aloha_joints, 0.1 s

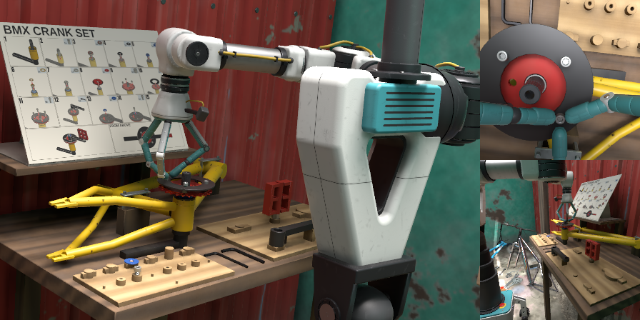R joints 96 25 -88 104 92 -92 4, 573 -4 128, 0 0 -100, 26 96 0, 12, tips 0 -12 167, 11 6 167, -11 6 167. Torso joints 307. Base. Camera -675 800 531, 76 -61 -22, -60 -79 11
[1.668, 0.428, -1.536, 1.806, 1.603, -1.607, 0.075, 0.07, 0.000, -0.012, 0.167, 0.011, 0.006, 0.167, -0.011, 0.006, 0.167, 0.307, 0.000, 0.000, 0.000]

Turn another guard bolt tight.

[1.655, 0.427, -1.528, 1.805, 1.590, -1.615, -0.493, 0.07, 0.000, -0.012, 0.167, 0.011, 0.006, 0.167, -0.010, 0.005, 0.167, 0.307, 0.000, 0.000, 0.000]
